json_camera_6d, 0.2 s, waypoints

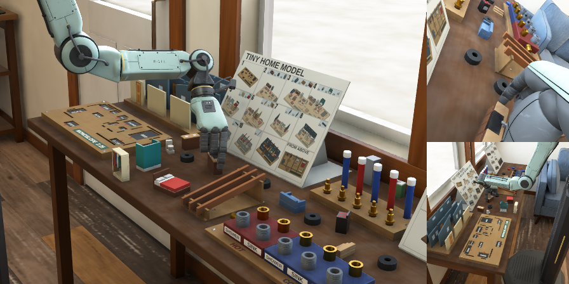R 5 42 1861, -1 94 34, 24 33 -91, 56, tips 20 5 149, 19 107 150, 8 52 90, -14 48 79. Base. Camera 721, 2 -93 -36
{"arm": {"position": [0.005, 0.042, 1.861], "rotation": [0.969, -0.072, 0.234, 0.245, 0.332, -0.911], "gripper": 0.056, "thumb": [0.020, 0.005, 0.149], "index": [0.019, 0.107, 0.150], "middle": [0.008, 0.052, 0.090], "ring": [-0.014, 0.048, 0.079]}, "base": [0.000, 0.000, 0.000]}

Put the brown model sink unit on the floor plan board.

{"arm": {"position": [0.005, 0.041, 1.861], "rotation": [0.969, -0.073, 0.235, 0.246, 0.332, -0.911], "gripper": 0.049, "thumb": [0.019, 0.010, 0.149], "index": [0.019, 0.103, 0.150], "middle": [0.008, 0.052, 0.090], "ring": [-0.013, 0.049, 0.080]}, "base": [0.000, 0.000, 0.000]}
